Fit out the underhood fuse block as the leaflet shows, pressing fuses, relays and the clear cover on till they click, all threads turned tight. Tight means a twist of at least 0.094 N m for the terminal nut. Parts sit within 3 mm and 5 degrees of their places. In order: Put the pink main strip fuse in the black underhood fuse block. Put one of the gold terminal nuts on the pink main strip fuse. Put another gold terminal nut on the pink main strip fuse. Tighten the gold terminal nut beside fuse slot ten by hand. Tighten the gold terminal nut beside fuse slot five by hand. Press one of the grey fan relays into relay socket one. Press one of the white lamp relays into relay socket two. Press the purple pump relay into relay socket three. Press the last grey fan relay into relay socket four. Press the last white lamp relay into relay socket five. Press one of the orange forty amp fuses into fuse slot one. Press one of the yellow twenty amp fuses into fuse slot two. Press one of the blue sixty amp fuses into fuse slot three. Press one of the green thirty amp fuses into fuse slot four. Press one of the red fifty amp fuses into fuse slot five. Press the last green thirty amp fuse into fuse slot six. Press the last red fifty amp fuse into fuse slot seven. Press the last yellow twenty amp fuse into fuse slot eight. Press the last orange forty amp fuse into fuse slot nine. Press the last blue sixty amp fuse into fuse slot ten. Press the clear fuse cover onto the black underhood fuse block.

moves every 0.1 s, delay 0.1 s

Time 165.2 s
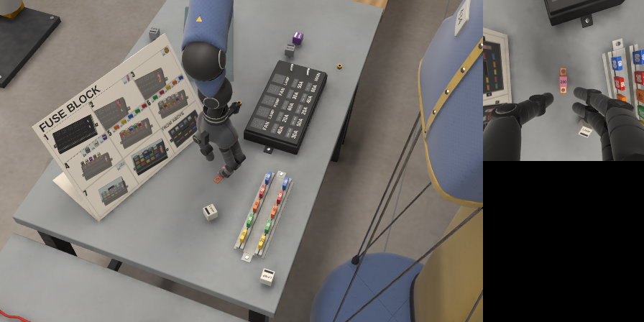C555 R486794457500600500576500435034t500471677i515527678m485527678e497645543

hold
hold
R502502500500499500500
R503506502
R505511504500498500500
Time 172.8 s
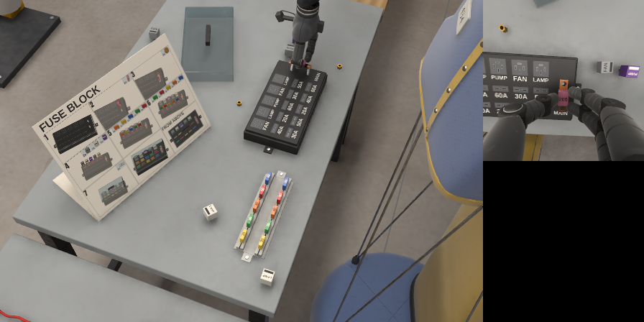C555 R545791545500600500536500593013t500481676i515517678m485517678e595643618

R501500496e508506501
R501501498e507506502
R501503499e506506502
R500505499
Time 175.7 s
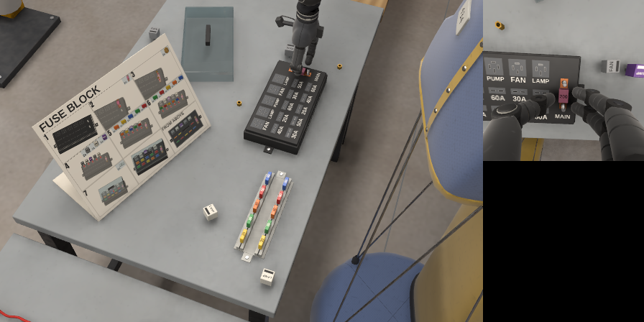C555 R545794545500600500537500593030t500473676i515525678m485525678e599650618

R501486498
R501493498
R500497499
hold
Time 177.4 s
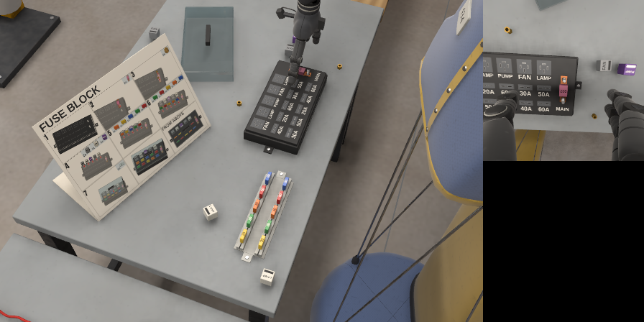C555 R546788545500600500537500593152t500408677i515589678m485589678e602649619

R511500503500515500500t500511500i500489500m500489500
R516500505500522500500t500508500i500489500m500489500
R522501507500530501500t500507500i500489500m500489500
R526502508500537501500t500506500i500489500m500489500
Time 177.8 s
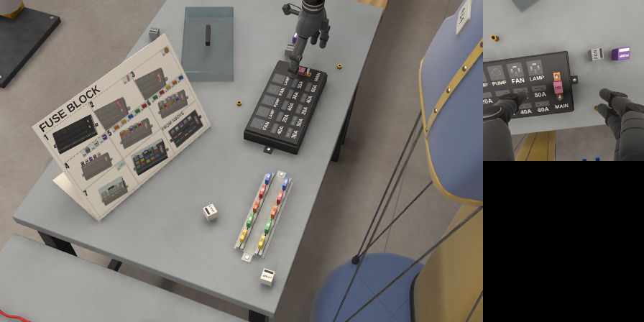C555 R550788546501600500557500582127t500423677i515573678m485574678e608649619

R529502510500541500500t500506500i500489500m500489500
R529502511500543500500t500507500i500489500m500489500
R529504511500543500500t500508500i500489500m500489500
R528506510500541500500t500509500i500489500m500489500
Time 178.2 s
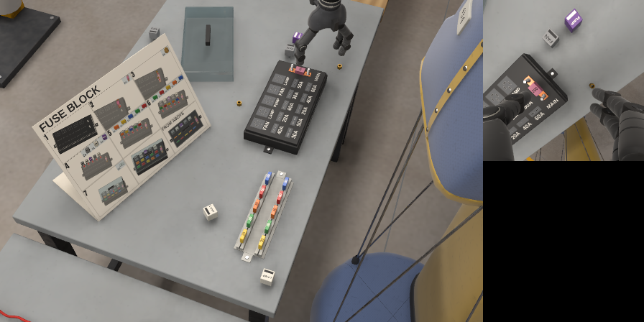C555 R562790551500600500594500533106t500431677i515560678m485560678e624648620

R525508508500537500500t500509499i500488497m500488498
R522510507500532500500t500509499i500488492m500488492
R518514506500525500500t500509500i500488487m500488487
R513518504500518500500t500509500i500488485m500488484
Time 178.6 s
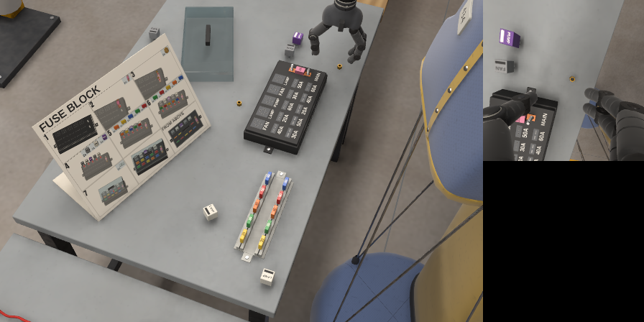C555 R573794556500600500597500475080t500442676i515545675m485545676e635646620

R508518502500511500500t500512494i500489489m500489489
R505516500500506500500t500512489i500490494m500490494
R503513499t500512485i500491498m500490498
R501510498t500512487i500490500m500489500
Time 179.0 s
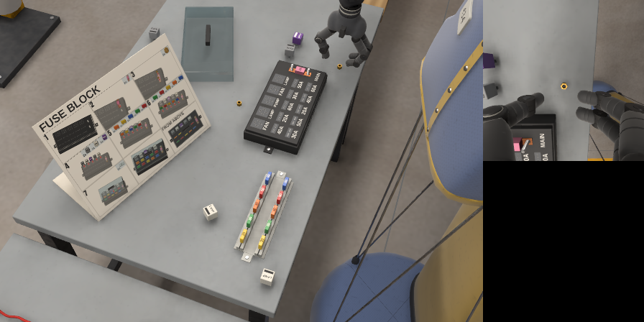C555 R577802557500600500590500457052t500456671i515530660m485531660e634647620

R501505499t500509492i500495500m500495500
Rt500507497i500495500m500496500
R501498499t500505500m500498500
Rt500505500
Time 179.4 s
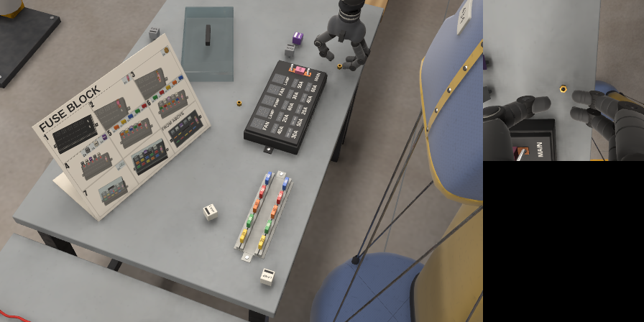C555 R577805557500600500590500456031t500469658i515522660m485522660e632648620

Rt500508500
Rt500506500
Rt500501500
Rt500501499i500498499m500498499
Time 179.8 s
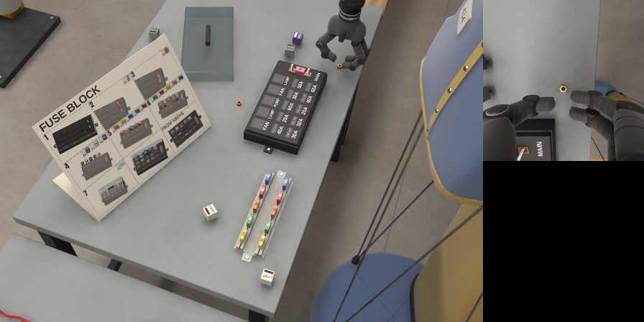C555 R577805557500600500590500457021t500476659i515520660m485520660e632648620

Ri500499500m500499500
Rt500504498i500498499m500497499
Rt500502501i500501501m500501501
Rt500501501
hold
Rm500501500
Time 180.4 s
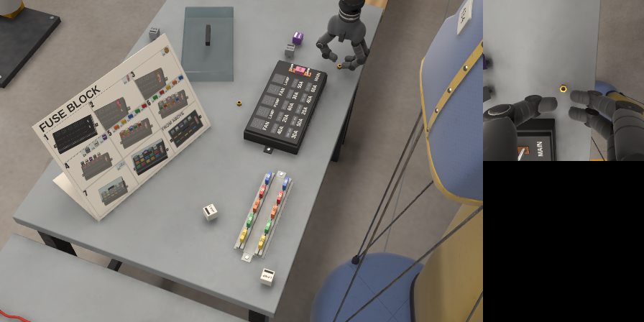C555 R577805557500600500590500457018t500479659i515520660m485520660e632648620

hold
R501500499
R501503500
R501507500
R501512501
R501515501500499500500
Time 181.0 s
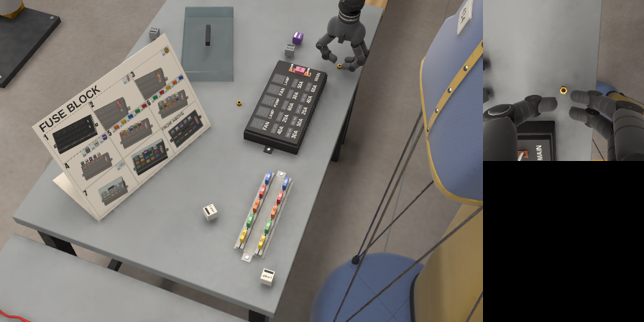C555 R577807558500600500590500457019t500479659i515520660m485520660e630648620

R502515500
R501512499
R501508499
R501504499
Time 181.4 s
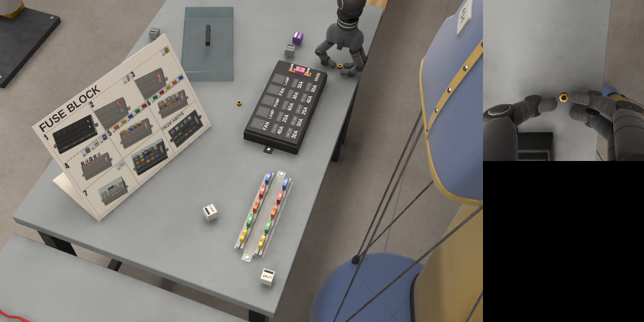C555 R577814558500600500590499457019t500479659i515520660m485520660e625651620

hold
Ri500501501
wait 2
R501502499t500499502i500502502m500501502
R501501499t500503501i500497501m500497501
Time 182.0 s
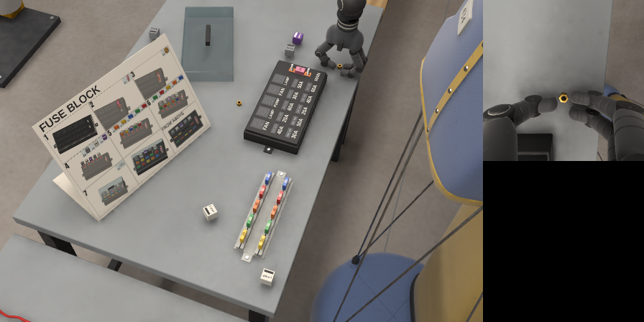C555 R577814558500600500590500457018t500479658i515519659m485520659e625651620

Rt500504501i500496501m500496501
Rm500495500
Rt500503501i500496501m500496501
Rt500503501i500496501m500496501
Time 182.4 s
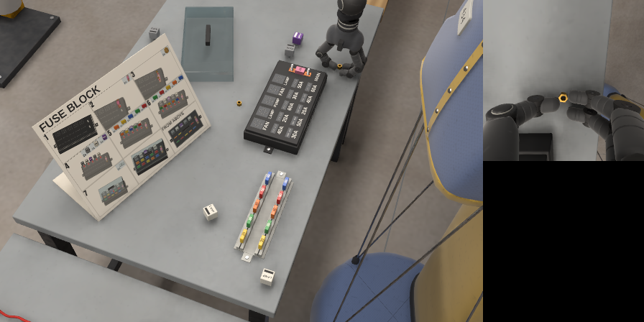C555 R577814558500600500590500457010t500483658i515516659m485516659e625651620

Ri500496501m500496501
Rt500498500i500500501m500495500
Rt500498500i500501500m500495500
Rm500495500
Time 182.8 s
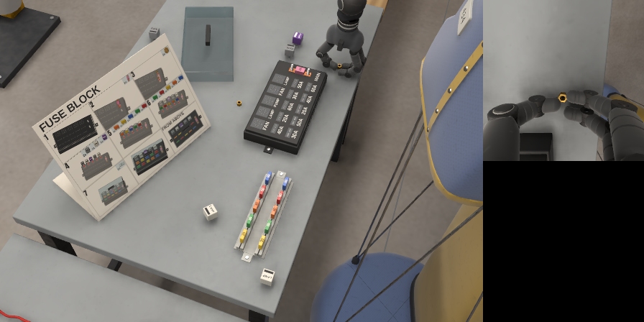C555 R577814558500600500590500457006t500484658i515513660m485511660e625651620

R500501500t500501500i500499500m500501500
Rt500503500i500498500
Rt500505499i500496499m500501500
hold
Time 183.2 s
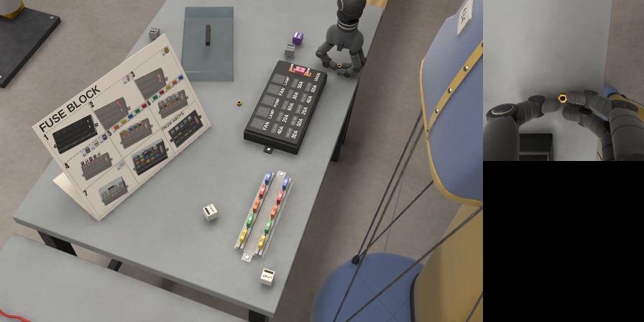C555 R577814558500600500590500457004t500484657i515513659m485509659e625651620

Rm500498500
hold
Ri500495499
hold
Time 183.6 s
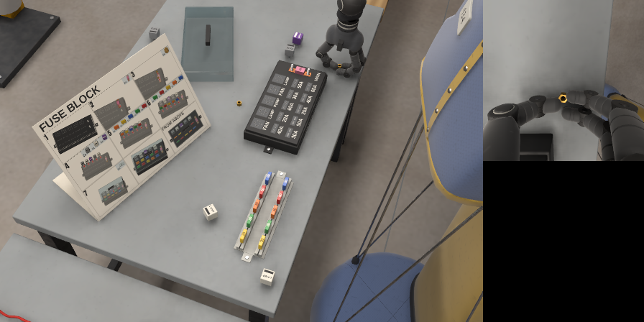C555 R577814558500600500590500457002t500485657i515513659m485508659e625651620

hold
R501498500
R501496500
R501493499t500504498i500495498m500499499
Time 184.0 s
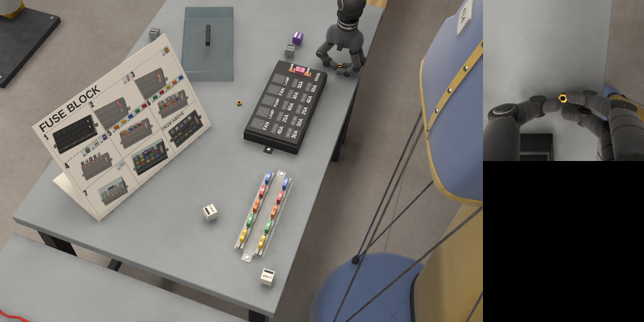C555 R577814558500600500590500457002t500485658i515513660m485507659e625651620

R501491498
R501491498
R501492499
R501491499
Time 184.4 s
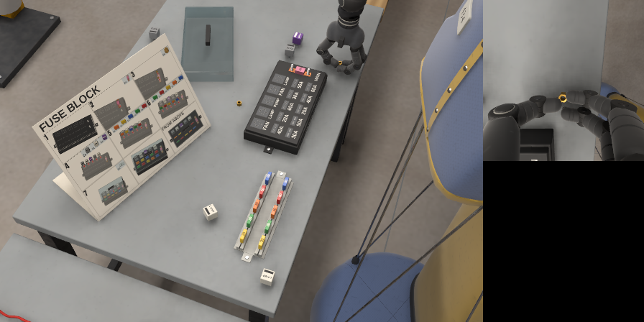C555 R577811558500600500590500457002t500485658i515513660m485507658e628650620

R500488499
R499483499501498500500
R498478497501496500500
R494477493500491500500
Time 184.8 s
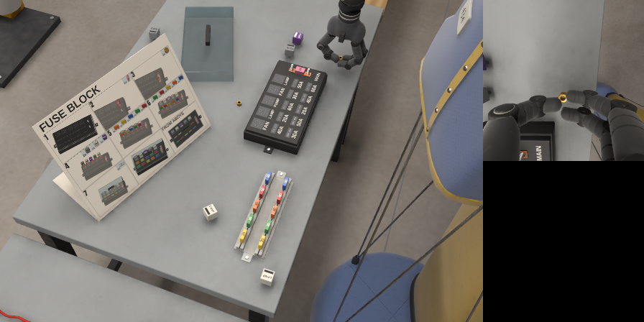C555 R577805558500600500591500459002t500485658i515513660m485507658e631648620

R488479490500484500500
R483481486500476499500
R477483483500469499500
R473488479500463500500
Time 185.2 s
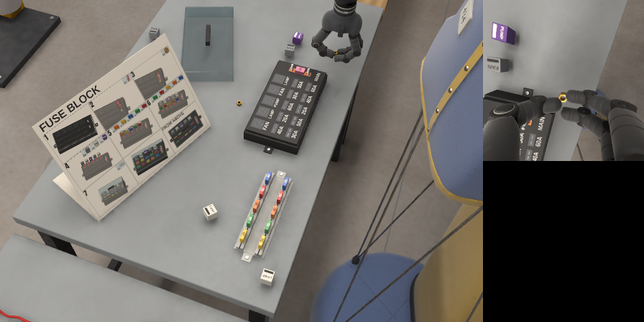C555 R571796554500600500599500488002t500486658i515513660m485507658e631647620

R471493477500460500500
R473497478501462500500
R477500481501467500500
R483501485500475500500e473505497
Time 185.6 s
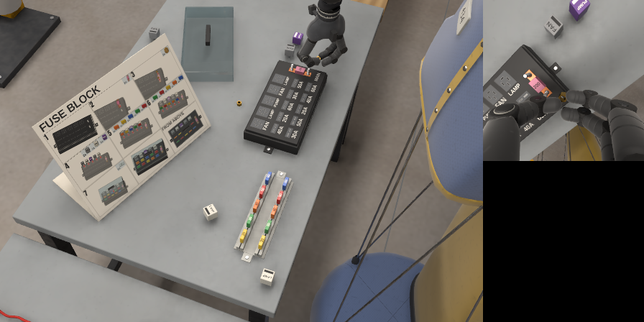C555 R558794545500600500589500545002t500485658i515513660m485507658e615652620

R489502489500483500500e481502498
R493502493500489500500
R497502496500494500500
hold
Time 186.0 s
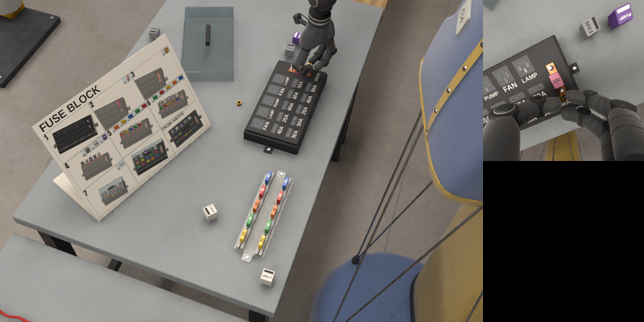C555 R553796541500600500575500566002t500485658i515513660m485507658e604654618

hold
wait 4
R501500499500499500500
R502502499
R502504499
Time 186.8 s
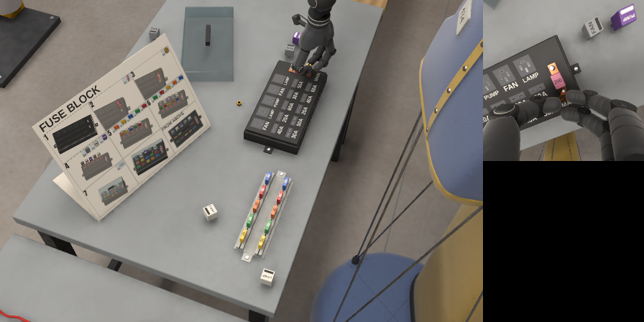C555 R553796541500600500575500567002t500486658i515513660m485507658e603655618

R501505499
R500505499
R500505499
hold
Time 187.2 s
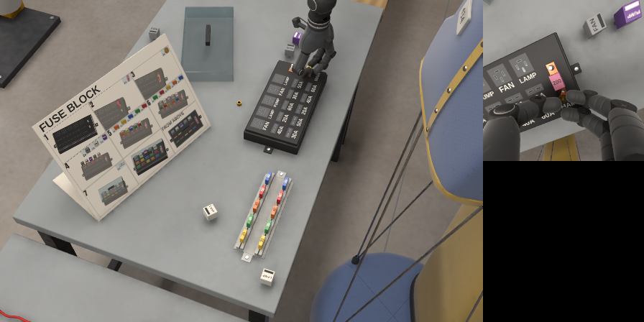C555 R553799541500600500574500567002t500486658i515513660m485507658e602656618

hold
hold
R501501498t500508496i500492497m500496499
R501503498t500513492i500487494m500492496
